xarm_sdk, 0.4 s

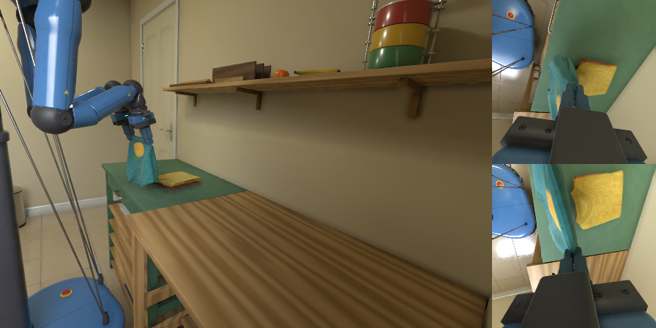R 366 -129 251, 31 1 -95, 95 4 31, 7. L 359 24 251, 31 1 -95, 95 4 31, 7. Base. Camera -152 -1101 397, 77 61 -21, 63 -77 8
right.set_servo_cartesian([366.4, -129.4, 250.7, 162.2, 0.2, 92.5])
right.set_gripper_position(59)
left.set_servo_cartesian([359.2, 23.8, 250.7, 161.9, 0.1, 92.4])
left.set_gripper_position(61)
base.move(0.0, 0.0, 0.0)

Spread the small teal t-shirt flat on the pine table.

right.set_servo_cartesian([365.0, -131.2, 251.1, 162.1, 0.1, 92.5])
right.set_gripper_position(49)
left.set_servo_cartesian([357.9, 22.1, 251.4, 161.7, 0.1, 92.5])
left.set_gripper_position(47)
base.move(-27.1, -38.9, 0.0)
